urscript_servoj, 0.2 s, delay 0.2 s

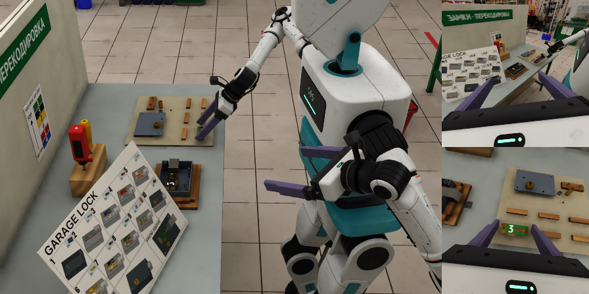R joints 56 90 -85 139 -151 59 80, 407 -369 27, 59 -11 -80, -18 -98 0, 91. L joints -28 51 80 143 -49 81 -10, 274 247 319, 53 -75 -41, -78 -62 13, 128. Torso joints 388. Base. Camera 573 1113 1043, -13 -80 -59, -99 16 0
servoj([0.9770, 1.5777, -1.4772, 2.4223, -2.6358, 1.0269, 1.3901]) # right
rq_move(74) # right
servoj([-0.4964, 0.8862, 1.3888, 2.4968, -0.8578, 1.4196, -0.1812]) # left
rq_move(0) # left
set_torso([0.388])
set_base([0.000, 0.000, 0.0000])

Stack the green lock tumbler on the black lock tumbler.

servoj([0.9760, 1.5794, -1.4767, 2.4213, -2.6346, 1.0226, 1.3903]) # right
rq_move(122) # right
set_base([0.000, 0.000, 0.0002])
